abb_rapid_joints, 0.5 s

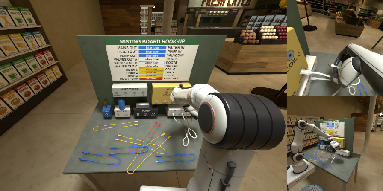R joints 3 12 113 -73 63 126, 621 -187 999, 40 -11 -91, -23 -97 2, 0, tips 23 52 154, 26 79 156, 9 64 89, -15 61 80, -31 59 73. Torso joints 502. Base. Camera 29 160 1584, 81 3 -59, 4 -100 0
MoveAbsJ [3.0,11.9,113.4,-72.6,62.7,125.9], vmax, fine, tool0;
g_MoveTo 0.0;
Set_thumb [23.3,51.7,153.6];
Set_index [25.9,79.4,156.4];
Set_middle [9.3,63.9,89.0];
Set_ring [-14.7,60.7,79.9];
Set_little [-31.4,59.4,72.7];
Set_torso [502.3];
Set_base [0.0,0.0,0.0];

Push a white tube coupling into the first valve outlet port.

MoveAbsJ [-9.4,9.8,111.4,-68.7,68.5,117.0], vmax, fine, tool0;
g_MoveTo 0.5;
Set_thumb [27.6,72.2,143.3];
Set_index [30.4,59.4,144.1];
Set_middle [9.2,64.0,89.5];
Set_ring [-15.0,61.0,79.4];
Set_little [-30.7,59.3,72.7];
Set_base [0.1,0.0,0.0];
